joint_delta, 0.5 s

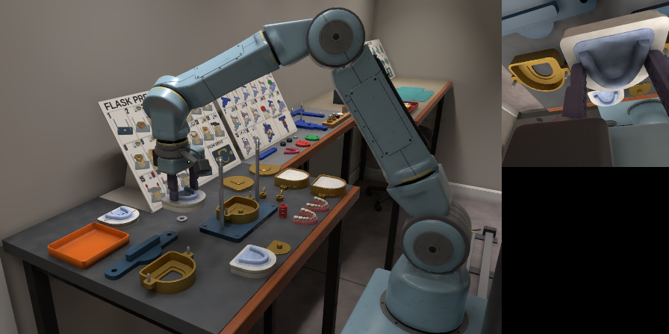R joints -3 27 23 93 -32 74 10, 548 166 118, 0 0 -100, -3 -100 0, 53. Torso joints 422. Camera 4 786 483, 47 -81 -35, -86 -51 0

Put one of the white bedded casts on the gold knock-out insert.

R617448484521519528340490
